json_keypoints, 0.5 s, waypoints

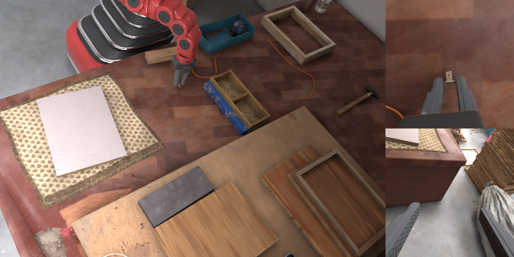R 455 -46 199, 49 68 -55, 87 -40 28, 80. L 35 526 51, 0 0 -100, 95 -31 0, 17. Camera 624 1158 1042, -43 -36 -83, -81 55 19
{"right": {"points": [396.2, -127.3, 265.3, 410.9, -26.2, 184.9, 498.3, -65.7, 213.4]}, "left": {"points": [35.4, 526.4, 170.6, 52.8, 520.5, 50.5, 17.7, 532.0, 50.6]}}

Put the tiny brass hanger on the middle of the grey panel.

{"right": {"points": [396.2, -127.5, 265.2, 410.9, -26.4, 184.8, 498.2, -65.9, 213.3]}, "left": {"points": [210.7, 552.8, 191.1, 225.5, 543.4, 71.1, 195.5, 561.4, 71.1]}}
